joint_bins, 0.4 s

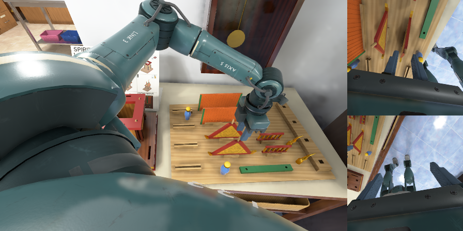R joints 125 44 -98 110 -60 97 -114, 382 -166 455, 0 0 -100, 0 -100 0, 110. L joints 92 34 -112 95 -90 69 22, 472 151 170, 0 -1 -100, -63 -78 0, 30. Torso joints 465. Base. Head 49 49. Camera 81 59 630, 44 50 -75, 75 -66 0

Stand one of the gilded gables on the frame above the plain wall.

127 128 128 129 127 127 128 255 118 122 120 118 123 117 127 71 130 128 128 128 128 128
